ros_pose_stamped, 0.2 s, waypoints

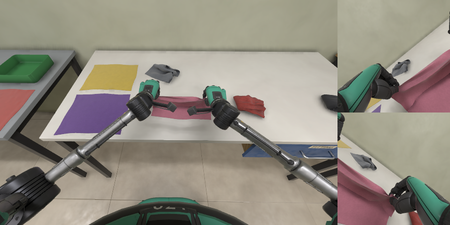R 540 -170 891, 47 -2 -88, 88 -5 47, 0, tips 16 45 122, 23 57 126, 3 56 125, -12 51 122, -27 53 109. L 564 56 900, 48 -6 -88, -87 11 -48, 0, tips 14 -41 125, 22 -51 126, 4 -49 126, -13 -47 122, -28 -49 109. Base. Head 0 49. Camera 104 0 1359, 61 0 -79, 0 -100 0
right_pose: {position: {x: 0.5400, y: -0.1697, z: 0.8906}, orientation: {x: 0.704, y: 0.667, z: 0.168, w: 0.175}}
right_gripper: {position: 0.0000}
right_thumb: {thumb_x: 0.0158, thumb_y: 0.0448, thumb_z: 0.1216}
right_index: {index_x: 0.0227, index_y: 0.0574, index_z: 0.1255}
right_middle: {middle_x: 0.0032, middle_y: 0.0564, middle_z: 0.1251}
right_ring: {ring_x: -0.0124, ring_y: 0.0506, ring_z: 0.1220}
right_little: {little_x: -0.0272, little_y: 0.0532, little_z: 0.1090}
left_pose: {position: {x: 0.5642, y: 0.0562, z: 0.9004}, orientation: {x: -0.642, y: 0.725, z: -0.186, w: 0.164}}
left_gripper: {position: 0.0000}
left_thumb: {thumb_x: 0.0144, thumb_y: -0.0407, thumb_z: 0.1247}
left_index: {index_x: 0.0219, index_y: -0.0509, index_z: 0.1258}
left_middle: {middle_x: 0.0039, middle_y: -0.0490, middle_z: 0.1263}
left_ring: {ring_x: -0.0126, ring_y: -0.0474, ring_z: 0.1218}
left_little: {little_x: -0.0279, little_y: -0.0487, little_z: 0.1093}
base: {forward: 0.0000, left: 0.0000, turn_left: 0.000}
head: {pan: 0.001, tilt: 0.850}

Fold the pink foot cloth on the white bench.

right_pose: {position: {x: 0.5329, y: -0.1688, z: 0.8874}, orientation: {x: 0.701, y: 0.665, z: 0.175, w: 0.188}}
right_thumb: {thumb_x: 0.0198, thumb_y: 0.0738, thumb_z: 0.1048}
right_index: {index_x: 0.0197, index_y: 0.0363, index_z: 0.1160}
right_middle: {middle_x: 0.0043, middle_y: 0.0458, middle_z: 0.1201}
right_ring: {ring_x: -0.0124, ring_y: 0.0510, ring_z: 0.1220}
right_little: {little_x: -0.0273, little_y: 0.0532, little_z: 0.1090}
left_pose: {position: {x: 0.5577, y: 0.0573, z: 0.8977}, orientation: {x: -0.640, y: 0.723, z: -0.195, w: 0.174}}
left_thumb: {thumb_x: 0.0208, thumb_y: -0.0798, thumb_z: 0.1021}
left_index: {index_x: 0.0181, index_y: -0.0266, index_z: 0.1140}
left_middle: {middle_x: 0.0051, middle_y: -0.0361, middle_z: 0.1184}
left_ring: {ring_x: -0.0126, ring_y: -0.0473, ring_z: 0.1218}
base: {forward: -0.0001, left: 0.0000, turn_left: 0.000}
